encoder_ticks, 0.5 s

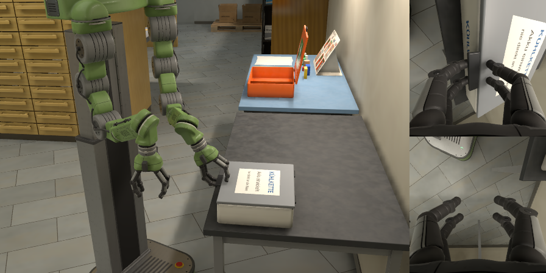R joints 20 -25 46 93 117 152 73, 379 -309 160, 0 0 -100, 92 40 0, 60, tips 18 -38 147, 18 38 147, -18 38 146, -18 -38 147. L joints -42 -1 22 78 121 104 31, 488 -23 98, 46 19 -87, 80 34 50, 28, tips 19 22 146, 18 -22 147, -18 -22 147, -18 25 146. Torso joints 848. Base. Camera 1260 -1320 939, -50 77 -40, 85 53 -3
2280,1769,2576,3101,3374,3778,2876,60,18,-38,147,18,38,147,-18,38,146,-18,-38,147,1566,2032,2303,2940,3420,3234,2403,28,19,22,146,18,-22,147,-18,-22,147,-18,25,146,848,0,0,2048

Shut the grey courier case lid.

2281,1766,2578,3103,3374,3779,2875,60,18,-38,147,18,38,146,-18,38,146,-18,-38,147,1508,1974,2382,3004,3343,3391,2336,48,19,34,146,18,-34,146,-18,-34,146,-18,34,146,848,0,0,2048
